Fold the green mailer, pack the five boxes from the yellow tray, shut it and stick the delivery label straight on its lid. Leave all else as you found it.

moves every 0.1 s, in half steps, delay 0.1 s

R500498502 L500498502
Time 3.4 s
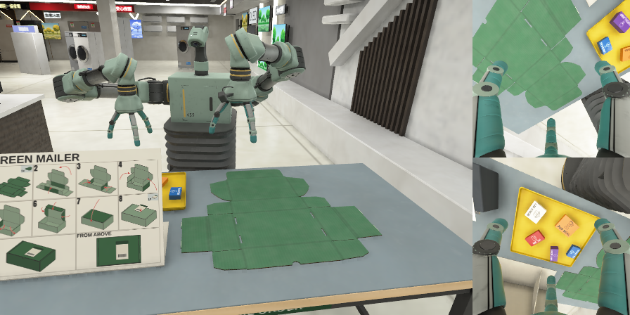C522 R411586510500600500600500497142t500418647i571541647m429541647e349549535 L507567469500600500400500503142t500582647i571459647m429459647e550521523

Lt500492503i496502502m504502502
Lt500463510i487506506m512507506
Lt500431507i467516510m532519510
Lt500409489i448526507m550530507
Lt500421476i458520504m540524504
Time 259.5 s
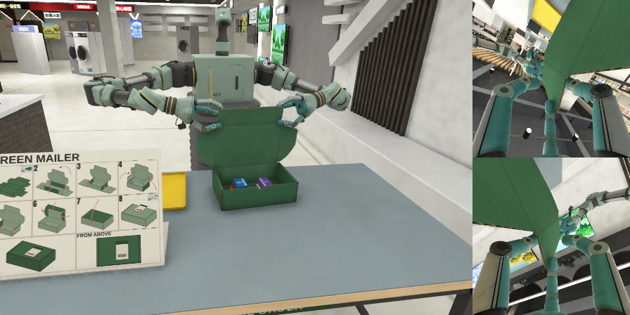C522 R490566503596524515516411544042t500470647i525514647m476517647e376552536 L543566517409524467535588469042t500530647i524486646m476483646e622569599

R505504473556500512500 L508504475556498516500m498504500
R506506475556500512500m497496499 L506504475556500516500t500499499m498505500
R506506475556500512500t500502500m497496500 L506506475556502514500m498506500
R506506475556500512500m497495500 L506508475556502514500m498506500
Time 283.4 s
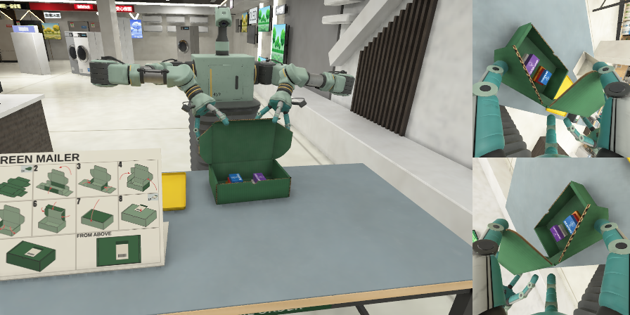C522 R490581510560570462473563573142t500419647i572542645m435538647e385536530 L537580520462570440507437422132t500576648i567461648m441466649e620551588

R514498497502498478500i495497502m502499500 L487500491492502521500e510528519
R514496499504500478500t500507502i485492505m507496502 L485498493494498519500i494502501e503524510
R514498501504504479500i485493505 L485496495496496519500
R514496501502508482500 L485496495496492517500t500496500i493501501m501501499
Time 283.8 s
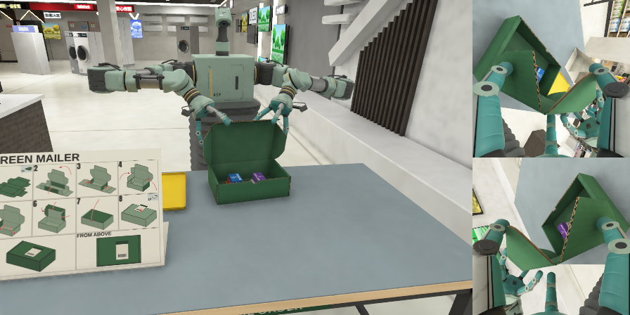C522 R492580509568564463480564574135t500423648i571539646m441534648e382541531 L535580519455564437514436425129t500573648i566464648m440465650e621555590

R516496500503510486500 L487498495497490514500i492501501m502501499
R516496500505512487500 L487498495499488512500t500497499i492503501
R512496501505510491500 L489498495501490510500t500497500i492503501m502501500
R508496501 Lt500497500i492503501m502502500
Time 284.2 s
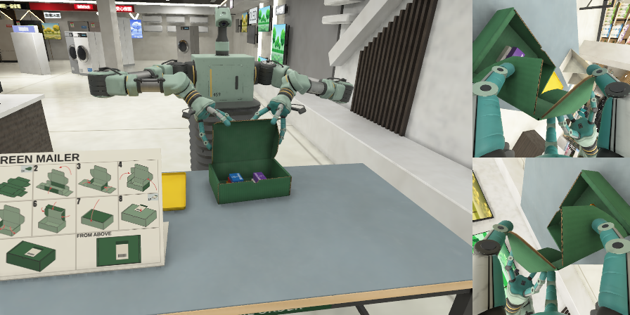C522 R494580508569560460489564576129t500426649i568537647m443533649e383544530 L533580518455560434523436426123t500570648i563465648m442466649e620558589

Lt500496500i492503501m503502500
Lt500495500i491504501m504503500
Lt500494500i489505501m505503500
Rt500502500i490496502m502499500 Lt500493500i488506501m507504500
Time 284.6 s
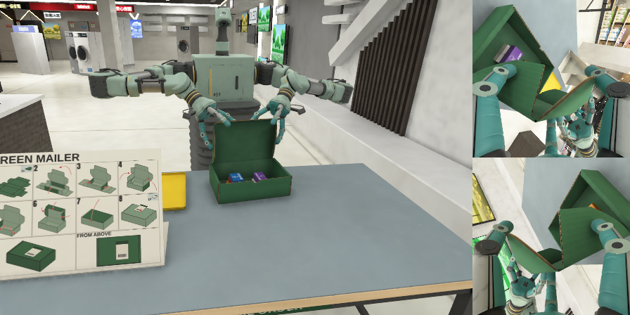C522 R495580508569560459490563577128t500426649i568537647m443533649e384544530 L533580517455560434524437426116t500566648i560467648m445468649e620559589

Lt500492500i487506501m509506500
Rt500502500 Lt500491501i487506501m510507500
Lt500495500i493502500m506506500
Rm501499500 Lt500498500i499498500m503505500
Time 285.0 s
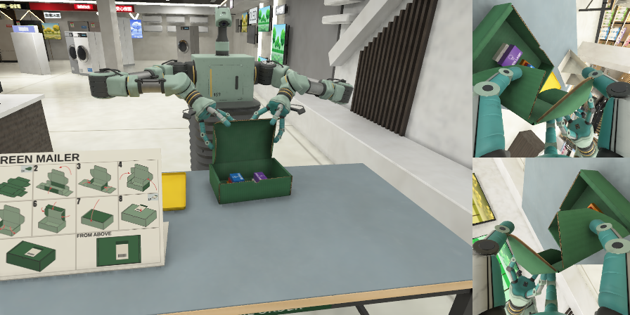C522 R495580509569560460490563577125t500427649i566536647m444533649e384544530 L533580517455560434524437426107t500562647i552471648m446467648e620559589

Ri493498502 Lt500501500i503496499m500504500
Li504495499m499504500
Rm501498500 Lt500501500m499503500
Lt500501500i502496500m498502500
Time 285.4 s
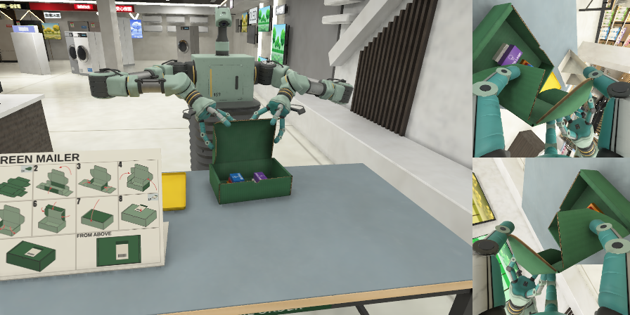C522 R495580508569560460490563577125t500427648i566536647m444532648e384544530 L533580517455560434524437426114t500565647i557468647m444467647e620559589

Lt500501500m498501500
Lt500501500
Lt500501500m499500500
R502498502500500496500e500498500 Li498500500
R504500502499498492500e494506503 Lm499499500
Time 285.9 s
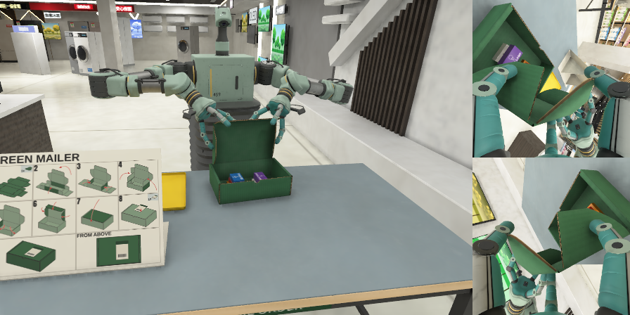C522 R495580508569560460490563577125t500427648i566536647m444532648e384544530 L533580517455560434524437426118t500566647i560467647m442467647e620559589

R504502500497496486500 L500500500
R506504499496494482500 L500500500502500502500i498499500
R506506497498494482500i494498501 L502500496
R507508491505494485500t500503500i495498501 L501502490508500503500
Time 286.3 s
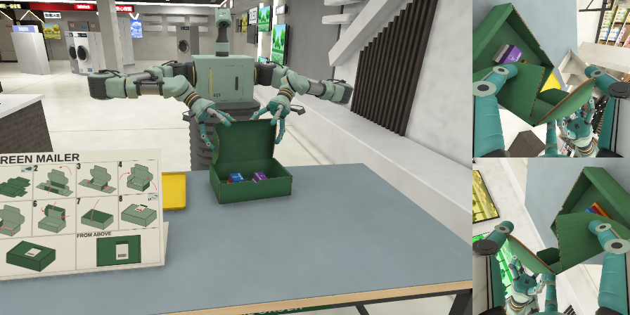C522 R495581508574554461493565576124t500426648i564536648m445532648e381548532 L533580517455560434524437426119t500567647i560468647m442466647e620559589

R508510483511496489500t500508500i491495501m505496500 L504506481515500505500
R509514473522498496500t500510501i491495501m507495500 L507512473523500508500t500503499i501497500m498499499
R511518467528500501500t500510501i489494501m509494500 L511516467527498509500t500503500m497499499
R508512475t500510501i489495501m510493500 L508512475521498506500t500503500i501497500
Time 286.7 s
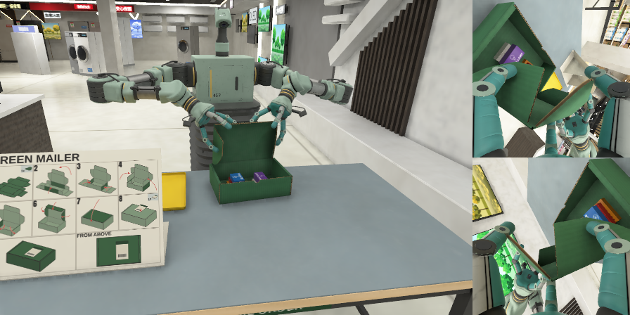C522 R497583505578554467493559580118t500430648i560532648m446531648e382548532 L534582514453565440526445420122t500568647i561466646m440465647e619559586

R505506487t499510501i489495501m512492500 Le493492489
Rt499507500i494499500m508492500 L500500498i498498501m499500500
R500500504500502500500t499503501i500502500m505493501
Rt499500500i503504499m502495500 Li497498501
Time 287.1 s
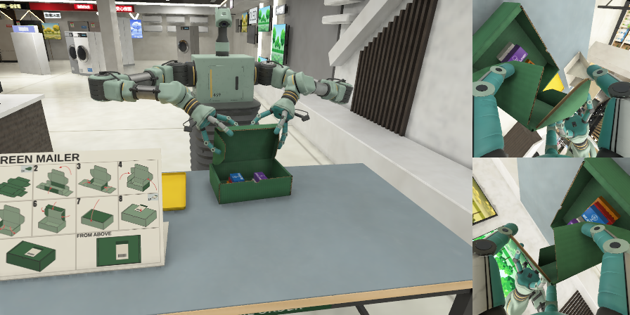C522 R498584502577557471492553584112t500434647i555530648m446532647e383546531 L535584511452568445527451417127t500570647i563465646m438465646e618557585

Rt499499500i503505499m501497500 Li496498500m501500500
R500498502500500500500m501498500 L500498502500500500500
Li495499500
hold
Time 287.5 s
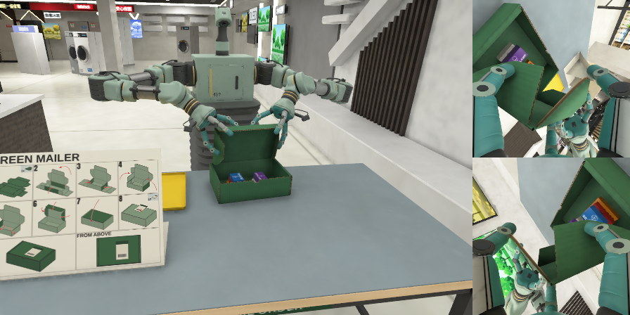C522 R498584503577557471492553584118t500431647i560532647m445532647e383546531 L535584511452568445527451417126t500570647i562464646m439464646e618557585

hold
Lm501501501
R500498500t499500500m500499500 L498498500i495500501
R503504490510502501500t500499500i499502500 L501504490508500503500
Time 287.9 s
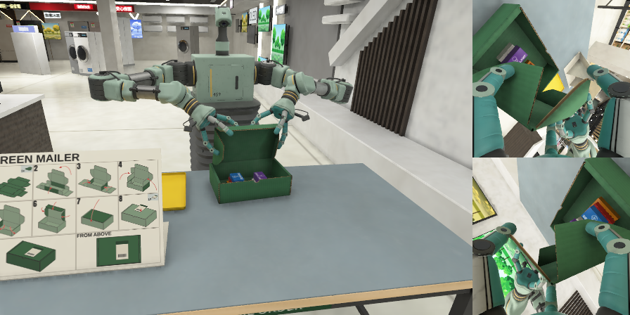C522 R498584503577557471492554584118t500431647i560533647m445532647e383546531 L535584511452568445527451417126t500570647i562464646m438464646e618557585

R506514475521504504500m499500500 L504512476521500508500m502502500
R508522465531504507500t500499500i500502500 L508520465529498511500i495501501
R510526463535502508500 L508526461533498511500
R510528465535502510500t500499500 L510528463535498510500
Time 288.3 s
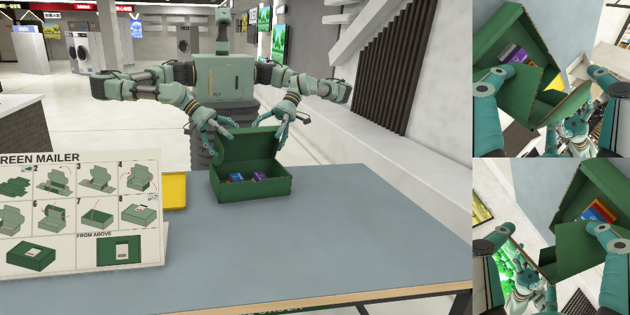C522 R498587498575562477492543590121t500429647i561533646m443533647e387545528 L536587507449572453529462412125t500570647i561464646m439465646e615558581

R511528469535502510500m500499500 L508530465535500508500i495501501
R509530471535502508500 L509532469535500508500i496502501
R509532471535500508500m500499500 L507534469533500509500
R509536473535500508500 L507538471533498511500i496501501m501502501
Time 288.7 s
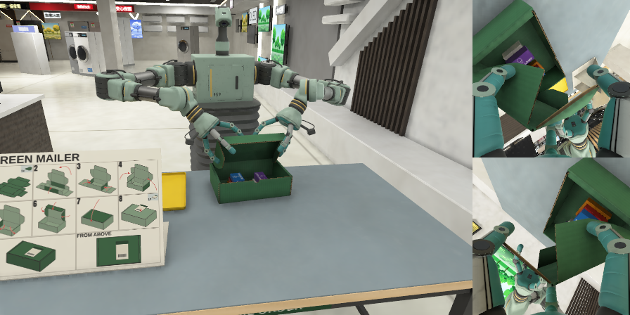C522 R500593493571570491490523597123t500428647i562534646m442533646e394545524 L537593501445578469530483406124t500570647i560465647m439464646e610558575

R509534473533500509500t500502499m497502500 L505538473533498511500
R506526483525500506500i498502500 L504530481525498508500
R505514491514502503500m496502500
R502502500m499501500
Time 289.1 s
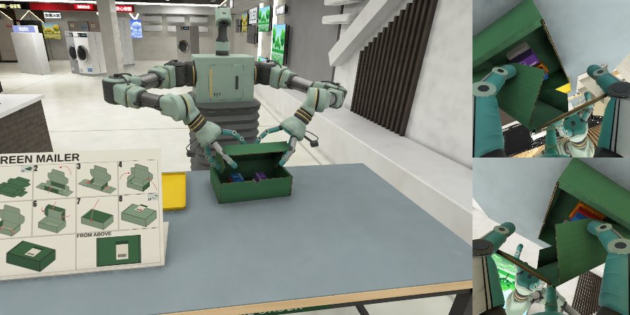C522 R501599489568573504489504599125t500430646i562535646m440535646e400548521 L538599497441579483530502405124t500570647i560465647m439464647e605559570

Rt500500501i497501501
Lm501503501
R500498504500500500500i496501501 L498498502500500500500i497500501
R500498504 Li498500500
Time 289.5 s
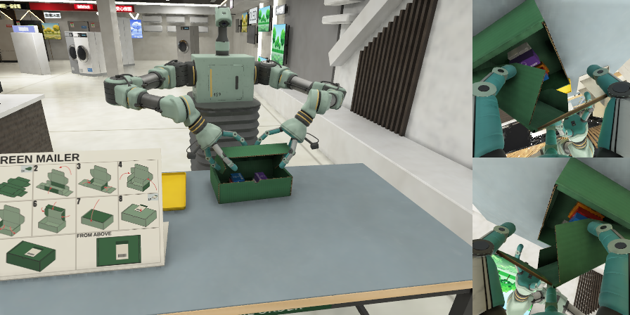C522 R501599489568574505490503599125t500430647i562535646m439536647e400548521 L538599497441579483530502405124t500570647i560466647m439464647e605559570

L498500504m502503500
R498496504500500500500i497502501 L498500504500498498500i498499500
hold
hold
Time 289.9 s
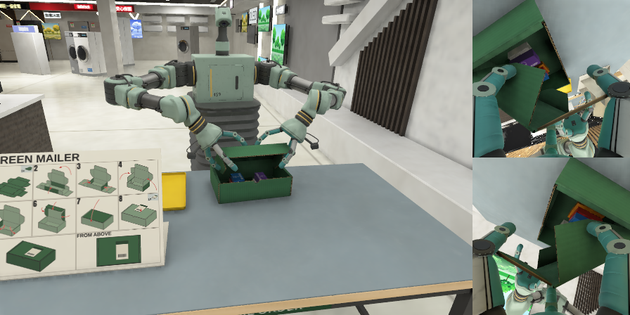C522 R501599489567574505489503599124t500430647i561534647m439536647e400548521 L538599497441579483530503405124t500570647i560466647m439465646e605559570

Ri497502500
Li499499500
R500498502500502500500t500504500i500502500m504497500 L500500504500496500500t500494501i492504501m509506502
R494498503495514507500i501501500 L509500509494482497500t500493501i491505501m510506502
R488498505491526511500t500504500m504497500 L516500516485466491500
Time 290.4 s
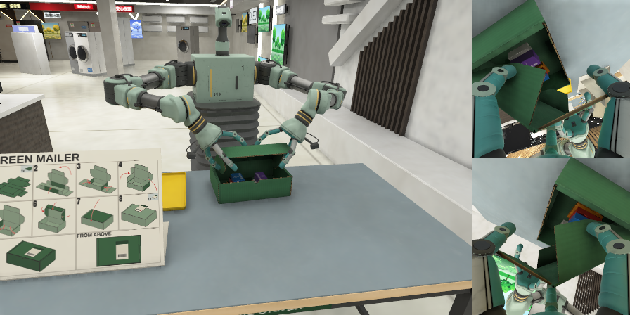C522 R501599489567574505490503599122t500432647i561535647m441534646e400547521 L538599497441579483531502405121t500568647i559467647m439465646e606559571

R483496508488536517500m500500501 L522498522482456486500i493502501m510507502
R481496512488538521500t500502500i500501500m500500501 L523496526484452480500t500498500m510509502
R479496512487538527500t500499500i499501500m502499500 L521496524491454473500i496500501
R477496510485536534500t500510501i482491502m519489500 L518498520497458466500m509511502
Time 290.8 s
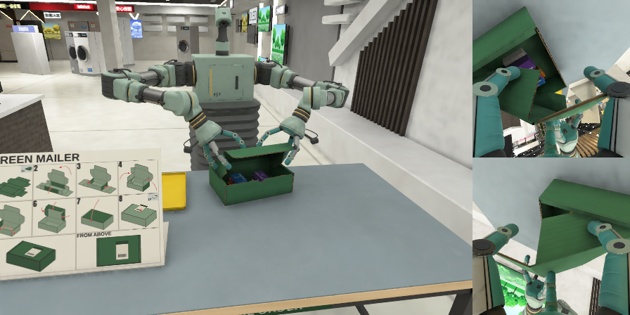C522 R498599489558580487508510599120t500435647i563535647m442534647e398539522 L542599500454581464552491415116t500565647i554469647m441463646e612558577

R478494504484526538500t500524500i464481500m535480497 L518496514500472458500i498499501
R484492498482510540500t500535496i453475493m544475489 L515496507499488454500i497499500m510511502
R489494491481490532500t500491499i507506498m487508500 L514498499498508458500
R495498486482474522500m472516502 L513502491495524468500
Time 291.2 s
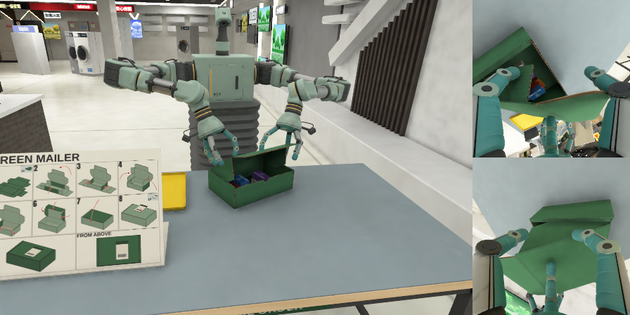C522 R494599489537589472517523596046t500462646i526515646m478513642e405530520 L546598502478588458559478423118t500566647i554467648m438465646e610551574

R498504480487458509500i529516501 L512506483492540481500t499495501i495502500m516509502
R502506478490450501500t500492499 L510508479491548491500t499494500i493504500m517506501
R502504484494462499500 L508506483493538495500t499493500i491506500m515504501
R501500492 Lt499492500i490507500m513503500
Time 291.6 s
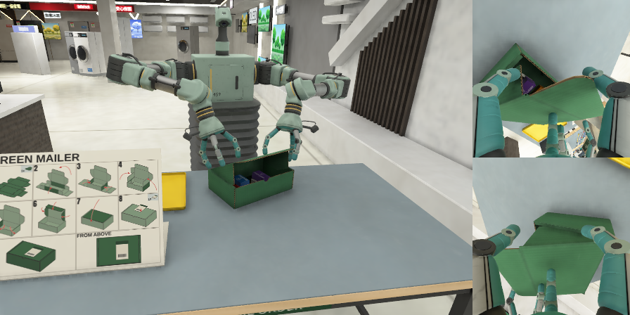C522 R494600486538589474492531595110t500436647i555531647m446531647e405531520 L548599499477588459538470413106t500561647i551468647m446471647e610550574

R500496500498494498500 L502500498498508498500t500491500i490508500m513506500
Lt500490499i491507499m516508499
R500498504 Li495504499m514507499
Lt500495500i500500499m509505500
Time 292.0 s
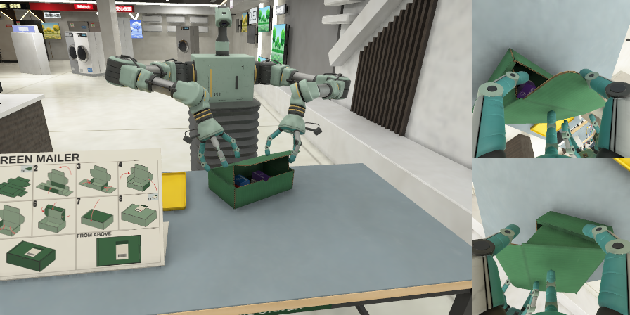C522 R494600485540588475488532594111t500436647i555532647m445532647e404531520 L548599498475588460533469411088t500555647i539477647m452473647e611550574

Lt500499500i505497500m504502500
Lt500501500i506496500m502501500
L498498502500500500500i506497500m501500500
hold
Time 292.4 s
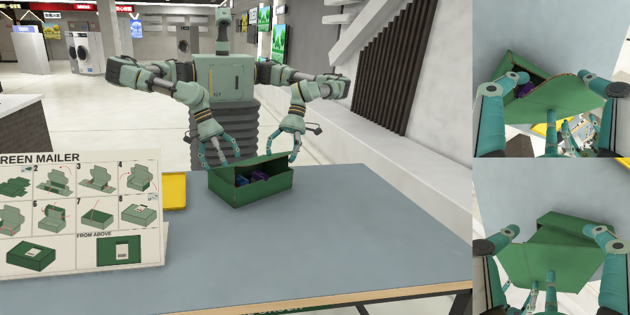C522 R494600485541588475488532594111t500436647i555532647m445532647e404531520 L548600498475588460533469411091t500556647i543475647m453473646e611550574

L498496502t500494500i497502500m506503500
hold
L498498502500500500500
hold
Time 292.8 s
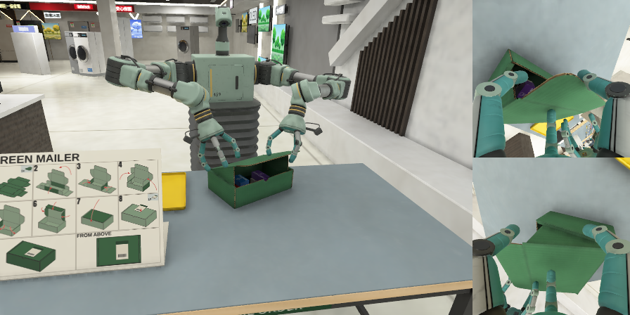C522 R494600485541588475488532594111t500436647i555532647m445532647e404531520 L548599498474588460533469411089t500554646i542476647m453473646e611550574

hold
hold
R504492498494494505500t500505500i496498500m504498500 Lt500497500i501500500m505503500
R510490495489488507500 Lt500502501i506497501m500500501
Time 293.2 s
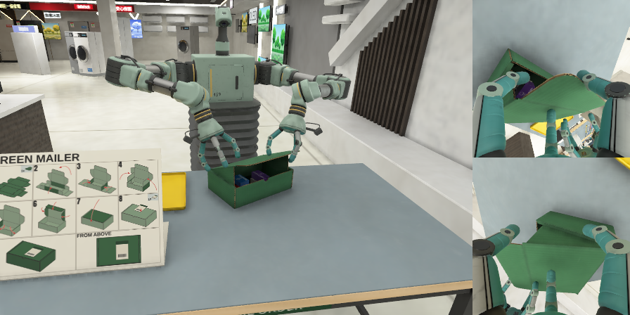C522 R494600485540588475487532594110t500437647i555531647m445532647e405531520 L548599498474588460534470411088t500554646i541476647m453473646e611550574

R515486492485484510500t500502500i500501500m501500500 Lt500510501i514492501m492495501
R515486492483484510500t500506500i494497500m506496500 Lt500515500i518489500m486492500
R515488492483484510500t500501500i499499500m501499500 Lt500515499m486492499
R515492492483484510500t500503500i492495500m508495500 Lt500508499m489494499
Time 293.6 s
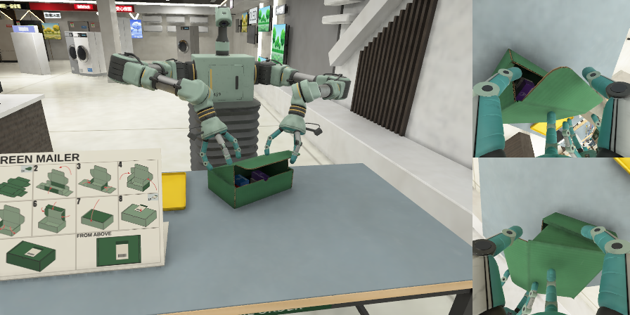C522 R497598483538588471476540589099t500443647i550529647m450529647e408528520 L548600498474588460533470411119t500568647i558467647m442467647e611550574

R515496492483484510500t500498500i501500500m499501500 L500496502t500502500m493496499
R517498492483484510500m498501500
R513500493485488510500 Lm499499500
R510502495489490507500 Lm501500500
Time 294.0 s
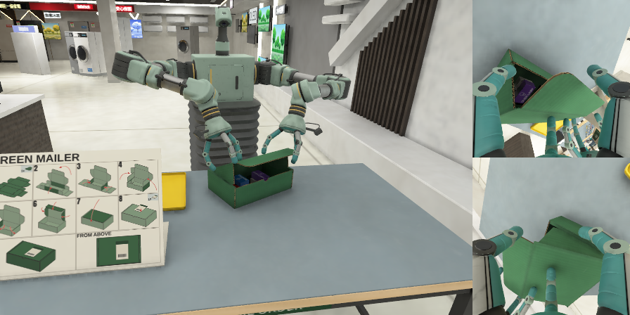C522 R499598481536587465466547582100t500441647i550529647m450529647e412527519 L548599498474588460533469411127t500570647i560465647m435463646e611550574

R506502497 Lm503502501
Rm498501500 Lm504502501
hold
Lm502501500
hold
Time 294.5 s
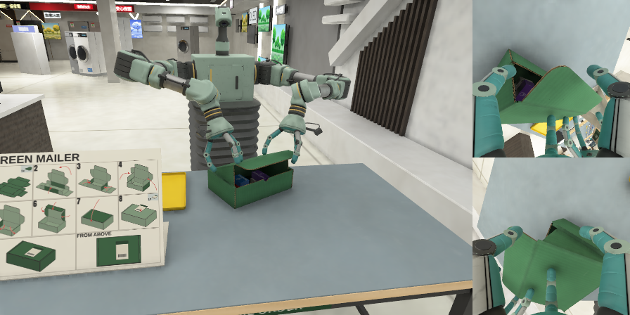C522 R500598481535587464463548580101t500441647i551529647m450530646e414526518 L548599498474588460533469411124t500570647i560465647m439465647e611550574

Rm498500500
hold
R500498504t500496500i504502500m494502500 L498498502
R501494508498500500500t500487500i511507500m485507500 L498504502500500498500
R502488516t500480500i517510500m476513498 L496510504498500496500
R504478538494498503500t500483499i515509499m478513496 L496512504
R504474562492496503500t500491499m490506498 L496510504
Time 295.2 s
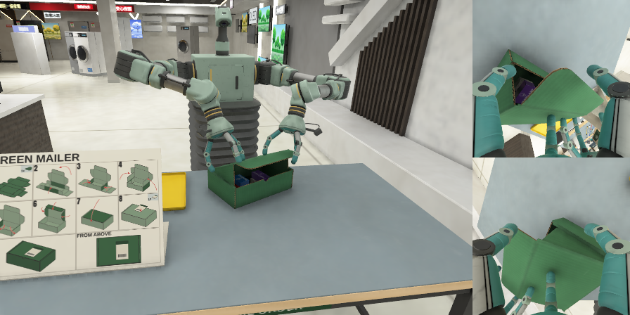C522 R500597482535586464463548579136t500425647i564537647m431539646e414525519 L548600498475588460533468411124t500570647i560465647m439465646e611551574

R506484580490494505500t500497500m502500501 L498508504
R505500588490494505500m506497502e514484501
R505514592490494505500e526488497
R505518592490494505500 Lm502499501
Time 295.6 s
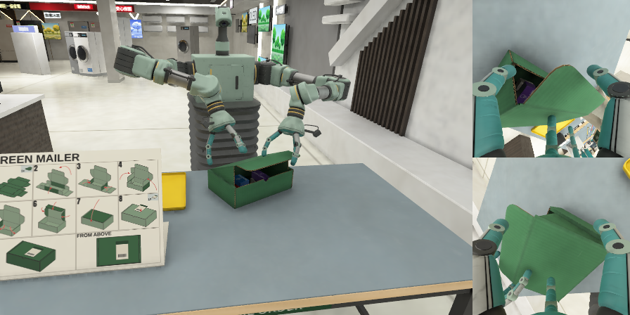C522 R501596495534585460459552575142t500419647i569540646m429541646e415522519 L548602499475588459533468411125t500570647i560465647m438466646e611552574

R505520592490494505500 Lm503499501
R505520592490494505500
R505522592490494505500 Lm504499501
R511526587490494503500
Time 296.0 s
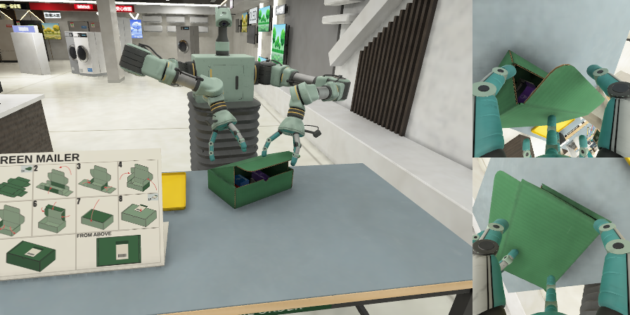C522 R502599510533584456455555571142t500420647i569540646m430540646e423522518 L548602499475588459533468411125t500570647i560465647m438466647e611552574

R523538570492496503500
R537550550e587534487 L500496500500500498500m504498501
R541556526 L504484500500498496500m504498500
R535552507 L510466497501496494500
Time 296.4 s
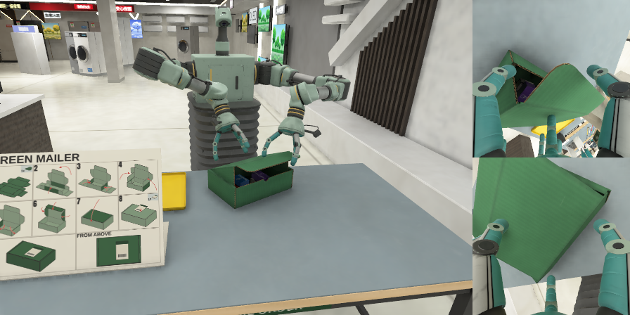C522 R507606522533582454453557567142t500420647i569540646m430540646e437526516 L548602499475588459533468411124t500570647i560465647m439465647e610551574

R520538498 L517434492501492492500
R508520497 L520406484501488488500m501501500
L518398462502478480500
Rt500501500 L510408439503470472500m499502500
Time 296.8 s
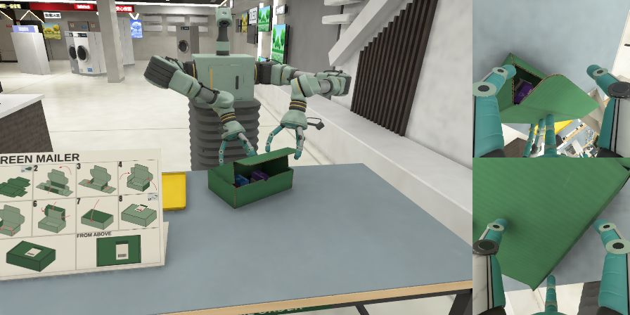C522 R511613521533582453453557567142t500419647i569540646m430540646e440531515 L551591497482589459536467413123t500570647i560465647m442463647e609541571

L499428414505462465500m498501500
L490450399504460461500m498501500
L479488396504462463500
L472524404503466468500
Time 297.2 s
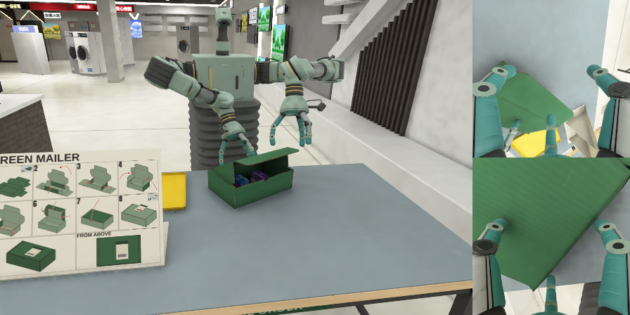C522 R511613521533582453453557567142t500419646i569540646m430540646e440531515 L552580482508592461547462420124t500570647i560465647m440465647e590528557

Rt500502500 L477554434502476478500
L486562463
L497548488499496494500
Rt500502501
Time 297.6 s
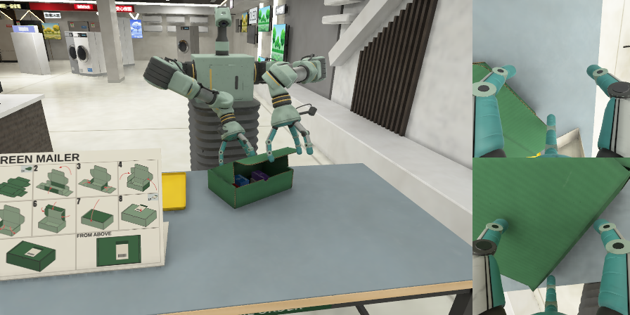C522 R510613521533582453453557567142t500420646i569540646m430540646e440531515 L549588471525590465552457426124t500570647i560465647m440465647e576532549

hold
hold
Rt500502501
hold
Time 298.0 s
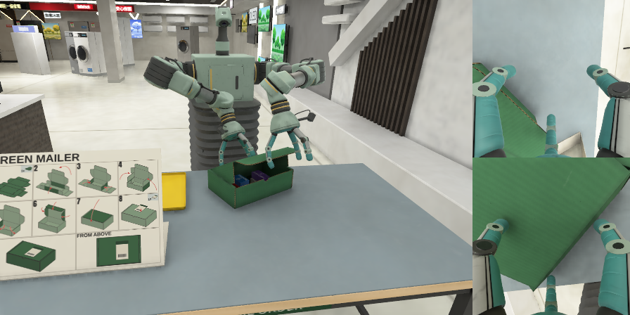C522 R510613521533582453453557567142t500420646i569540646m430540646e440531515 L549590471525590464552456426124t500570647i560465647m440465647e576533549

hold
L500498502
hold
L502498502
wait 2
Rt500501501 L495510511
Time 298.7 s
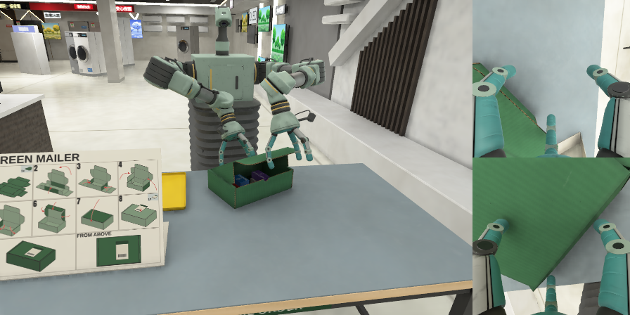C522 R510613521533582453453557567142t500420646i569540646m430540646e440531515 L550590470525590464552456426124t500570647i560465647m440465647e576533549

L490526517500498500500
L488540519
L490548517
L488552519500500500500
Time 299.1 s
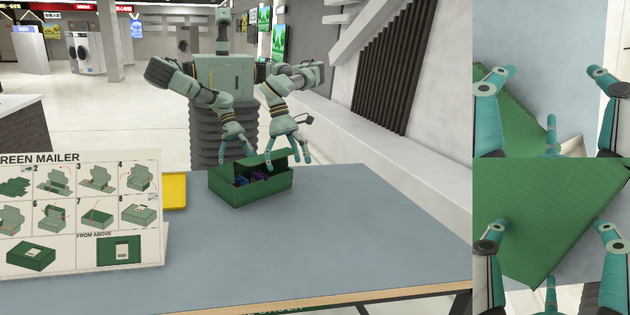C522 R510612521533582453453557567142t500421647i569540646m430540646e440531515 L549595472526590464552456427122t500570647i560467647m440468647e577536549

L484552522498500500500i501497499m499496499
L479546528498500498500i501496499
L477540532498500498500m498495499
L476528537502500502500i501496499m498496499
